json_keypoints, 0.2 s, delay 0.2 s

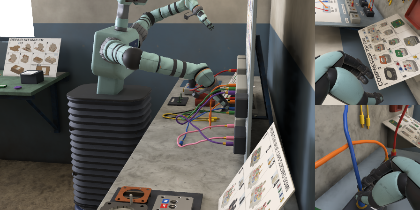R 616 -338 131, 66 -15 -74, -2 98 -21, 4, tips 13 30 105, 18 46 106, 4 47 106. L 469 465 386, 58 21 -79, -35 94 0, 28, tips 13 -19 105, 18 -59 105, 3 -60 105. Base. Camera 688 -2131 659, -20 94 -28, 98 20 -2
{"right": {"points": [537.4, -320.5, 220.2, 616.4, -349.7, 133.9, 615.9, -326.2, 128.8], "thumb": [13.5, 29.9, 104.7], "index": [18.5, 45.6, 106.3], "middle": [3.7, 47.5, 106.0]}, "left": {"points": [399.5, 439.9, 480.3, 460.8, 487.8, 385.9, 477.5, 443.2, 386.1], "thumb": [12.6, -19.2, 104.6], "index": [17.7, -59.2, 105.1], "middle": [3.0, -59.5, 104.9]}, "base": [0.0, 0.0, 0.000]}

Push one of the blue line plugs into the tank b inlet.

{"right": {"points": [546.1, -323.0, 219.3, 625.0, -350.6, 132.6, 624.6, -331.1, 128.3], "thumb": [13.9, 44.7, 99.7], "index": [17.0, 34.3, 102.1], "middle": [3.9, 41.4, 103.6]}, "left": {"points": [401.6, 439.8, 479.6, 462.7, 487.6, 385.0, 479.4, 443.1, 385.2], "thumb": [12.7, -19.2, 104.6], "index": [17.7, -59.7, 104.9]}, "base": [0.2, -0.1, 0.000]}
